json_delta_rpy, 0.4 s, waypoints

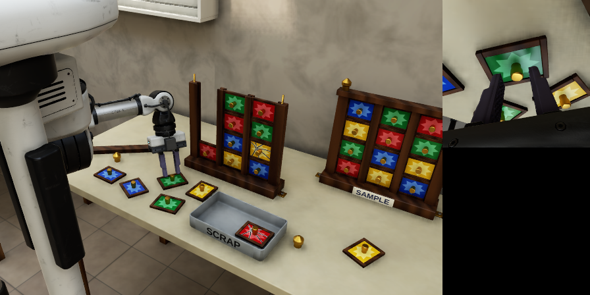R 683 122 38, -15 -25 -96, 86 -51 0, 31. Base. Camera -96 -553 697, 74 46 -49, 54 -84 2

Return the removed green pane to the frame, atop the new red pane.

{"arm": {"position": {"x": -2.1, "y": -4.4, "z": -14.8}, "rotation": {"roll": 0.0, "pitch": -0.1, "yaw": 0.0}}}
